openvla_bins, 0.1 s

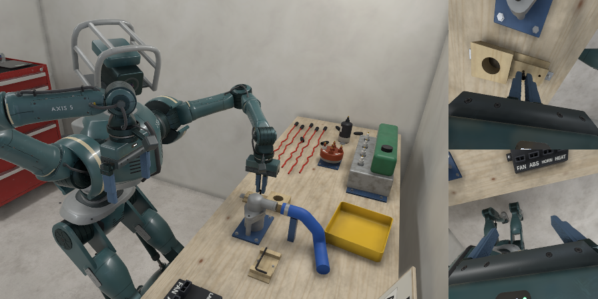R -220 82 783, -3 90 43, -41 39 -83, 110. L 132 143 1205, -2 90 44, -93 -18 33, 9. Base. Camera 1480, 3 -90 -43

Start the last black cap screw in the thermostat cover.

128 128 128 128 128 128 255 128 115 121 128 97 112 1 128 128 128
